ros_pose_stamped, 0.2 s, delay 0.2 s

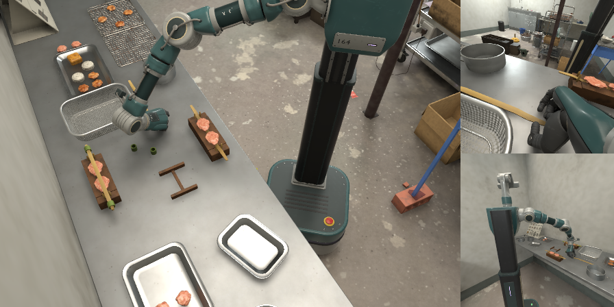R 172 -616 3, -34 -29 -89, -65 76 0, 11, tips 17 28 106, 18 65 107, 6 43 74, -10 40 66, -21 39 59. Base. Camera 1094 -134 1134, -59 -13 -80, -21 98 -1
pose: {position: {x: 0.1721, y: -0.6160, z: 0.0031}, orientation: {x: 0.338, y: -0.912, z: 0.081, w: 0.217}}
gripper: {position: 0.0110}
thumb: {thumb_x: 0.0170, thumb_y: 0.0285, thumb_z: 0.1064}
index: {index_x: 0.0176, index_y: 0.0655, index_z: 0.1075}
middle: {middle_x: 0.0064, middle_y: 0.0435, middle_z: 0.0739}
ring: {ring_x: -0.0100, ring_y: 0.0404, ring_z: 0.0664}
little: {little_x: -0.0215, little_y: 0.0392, little_z: 0.0593}
base: {forward: 0.0000, left: 0.0000, turn_left: 0.000}

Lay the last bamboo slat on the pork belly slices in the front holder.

pose: {position: {x: 0.1544, y: -0.5952, z: -0.0027}, orientation: {x: 0.353, y: -0.906, z: 0.083, w: 0.218}}
gripper: {position: 0.0111}
thumb: {thumb_x: 0.0170, thumb_y: 0.0287, thumb_z: 0.1064}
index: {index_x: 0.0175, index_y: 0.0656, index_z: 0.1075}
middle: {middle_x: 0.0064, middle_y: 0.0439, middle_z: 0.0731}
ring: {ring_x: -0.0102, ring_y: 0.0401, ring_z: 0.0658}
little: {little_x: -0.0207, little_y: 0.0395, little_z: 0.0594}
